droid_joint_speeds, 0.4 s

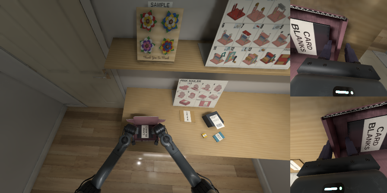R joints -8 8 -32 94 2 -80 30, 333 -99 49, 6 -2 -100, 0 100 -2, 42. L joints -10 6 -31 94 10 -79 21, 333 101 49, 6 1 -100, -1 100 1, 42. Torso joints 733. Base. Head 0 63. Camera 223 0 946, 45 0 -89, 0 -100 0

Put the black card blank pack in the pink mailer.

[0.02, -0.03, 0.03, -0.23, -0.02, 0.20, -0.02, 0.53, 0.02, -0.05, 0.07, -0.23, -0.05, 0.20, -0.02, 0.53, 0.000, 0.000, 0.000, 0.000, 0.00, 0.00]
